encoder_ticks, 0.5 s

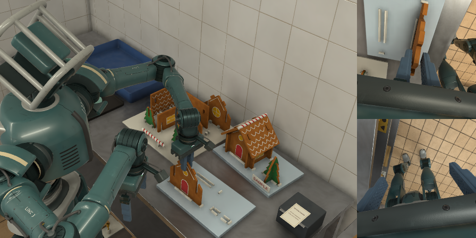R joints 104 38 -83 122 -72 97 -93, 336 -108 1170, 0 0 -100, 0 -100 0, 110. L joints 80 55 -86 116 -97 89 29, 404 219 1018, 0 0 -100, -53 -85 0, 17. Torso joints 493. Base. Camera 634 -852 2061, -19 77 -61, 97 26 2
3236,2479,1105,3441,1232,3151,984,110,2957,2674,1069,3369,945,3058,2375,17,493,0,0,2048

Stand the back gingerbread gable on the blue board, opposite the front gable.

3236,2479,1105,3441,1232,3151,984,110,2994,2677,1098,3376,990,3101,2381,17,493,0,0,2048
